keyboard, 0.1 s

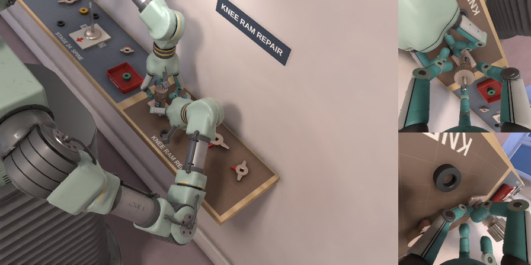R 28 985 828, -38 72 58, -41 -69 59, 17, tips 0 11 140, 16 10 109, -16 9 109. L 3 914 854, 0 100 0, -79 0 -61, 52, tips 0 34 146, 30 -17 147, -29 -17 147. Base. Camera 1814, 10 79 61, 99 -12 0

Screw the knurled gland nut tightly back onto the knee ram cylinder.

R> z16 L> q12 x11 thumb 0 -6 0 index -5 3 0 middle 5 3 0
